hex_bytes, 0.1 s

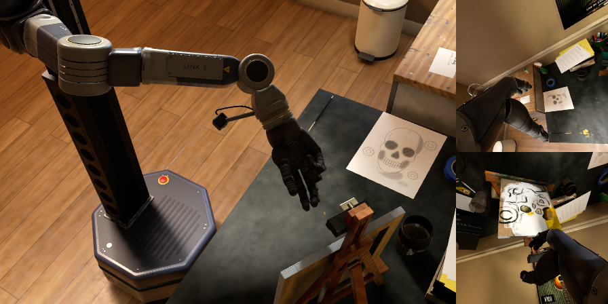R 74 789 530, 17 10 -98, 46 87 17, 56, tips 15 11 125, 23 82 126, 7 82 125, -10 40 65, -22 40 59. L 196 684 1047, 0 100 0, -97 0 24, 96, tips 15 12 123, 21 -106 124, 4 -106 125, -13 -107 122, -28 -104 102. Camera 2067, -6 78 63, 100 7 0

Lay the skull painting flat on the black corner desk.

87380982980493E9936B080080080080C80180080080080080380280D800800800800800800800800800000800800800800800800800800800800800800800800800
